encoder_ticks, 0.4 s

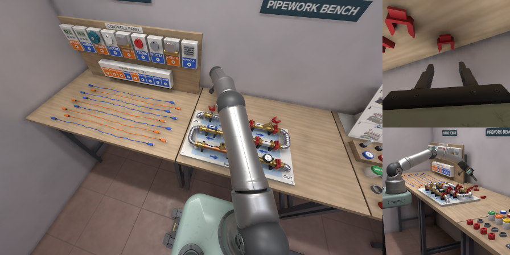R joints -23 70 -12 43 -24 39 59, 851 177 76, 60 -24 -77, 37 93 1, 52. Torso joints 526. Base. Camera 3 169 708, 57 16 -81, 27 -96 0
1785,2845,1908,2542,1777,2494,2718,52,526,0,0,2048

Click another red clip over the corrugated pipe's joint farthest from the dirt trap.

1783,2860,1905,2537,1777,2486,2726,52,526,0,0,2048
